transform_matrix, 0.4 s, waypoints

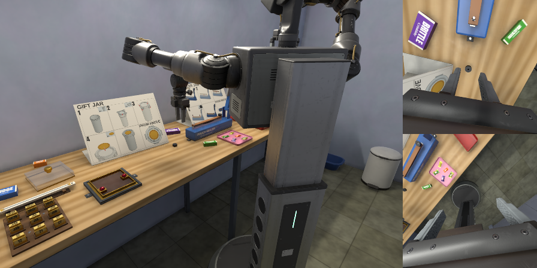R 352 -156 478, 0 0 -100, 0 -100 0, 110. L 426 355 151, 0 0 -100, -87 -50 0, 40. Base. Camera -757 459 563, 91 -17 -39, -18 -98 1
right matrix: 1.000 0.001 0.002 0.352 0.001 -1.000 0.001 -0.156 0.002 -0.001 -1.000 0.478; gripper: 0.110
left matrix: 0.500 -0.866 0.005 0.426 -0.866 -0.500 -0.003 0.355 0.005 -0.002 -1.000 0.151; gripper: 0.040
base: 0.000 0.000 0.000

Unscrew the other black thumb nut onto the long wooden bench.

right matrix: 1.000 0.000 0.001 0.353 0.000 -1.000 0.002 -0.157 0.001 -0.002 -1.000 0.478
left matrix: 0.270 -0.963 0.006 0.517 -0.963 -0.270 -0.002 0.229 0.003 -0.006 -1.000 0.152; gripper: 0.043
